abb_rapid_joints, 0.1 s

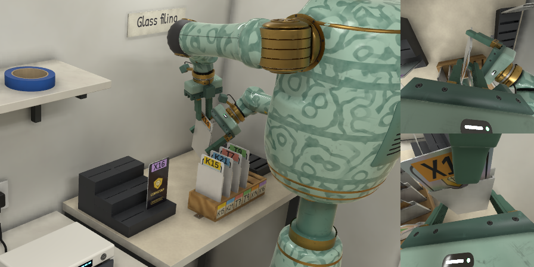R joints 13 6 -13 81 69 -70 116, 485 -77 158, 40 66 -64, 92 -24 32, 93. L joints 82 -1 -108 63 114 -71 67, 475 -61 250, 1 -17 -99, -29 -94 16, 24. Torso joints 530. Base. Camera -607 1243 875, 59 -71 -38, -74 -67 10
T_ROB_R: MoveAbsJ [13.0,6.2,-13.0,81.1,68.7,-69.8,116.0], vmax, fine, tool0;
T_ROB_R: g_MoveTo 92.5;
T_ROB_L: MoveAbsJ [82.3,-0.9,-108.3,63.4,113.8,-71.3,66.6], vmax, fine, tool0;
T_ROB_L: g_MoveTo 23.9;
Set_torso [530.1];
Set_base [0.0,0.0,0.0];

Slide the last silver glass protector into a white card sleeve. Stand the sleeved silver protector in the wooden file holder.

T_ROB_R: MoveAbsJ [12.7,7.5,-12.7,81.5,71.2,-71.2,115.4], vmax, fine, tool0;
T_ROB_R: g_MoveTo 82.1;
T_ROB_L: MoveAbsJ [86.4,2.1,-108.6,70.3,115.3,-72.3,70.3], vmax, fine, tool0;
Set_base [0.1,-0.2,0.0];
